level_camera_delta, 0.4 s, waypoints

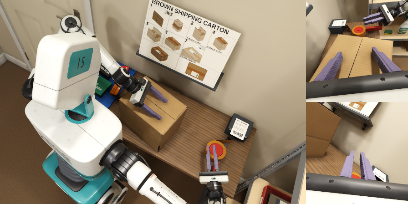R 391 1141 468, 2 -6 100, 93 -36 -4, 18. L 137 1042 621, 76 60 -24, -31 1 -95, 90. Base. Camera 1293, 8 84 53, 100 -9 0

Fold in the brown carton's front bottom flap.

R545559454497538538500 L499508502500500502500 B500500500
